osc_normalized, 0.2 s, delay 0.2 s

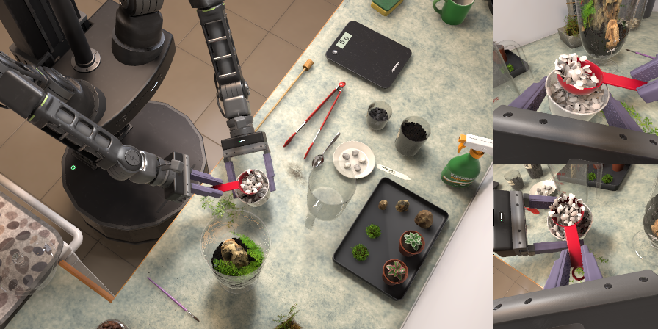R 569 -150 1017, 61 46 -64, 62 -78 4, 21. L 646 -94 992, 67 -63 -39, -74 -60 -29, 87. Camera 959 -575 2375, -24 35 -91, 83 56 -1

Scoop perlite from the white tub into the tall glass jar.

[0.000, 0.006, 0.034, -0.041, 0.046, 0.000, 1.00, -0.003, -0.005, -0.004, -0.060, 0.069, 0.002, -0.42]
